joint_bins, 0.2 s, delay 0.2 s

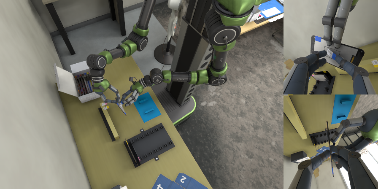R joints -19 21 96 25 -82 -139, 548 92 1036, -29 68 -68, -94 -8 33, 0, tips 0 -8 144, 12 6 146, -12 6 146. L joints -32 -22 118 -27 -35 89, 511 112 1010, 95 31 -2, 23 -74 -63, 21, tips 0 20 146, 12 -18 147, -12 -18 147. Torso joints 682. Base. Camera 673 537 1963, -25 -38 -89, -84 55 0

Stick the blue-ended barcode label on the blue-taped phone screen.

130 127 128 135 130 117 0 128 128 128 128 127 127 128 128 128 130 128 130 138 127 118 43 128 128 127 128 128 128 128 128 128 128 128 128 128
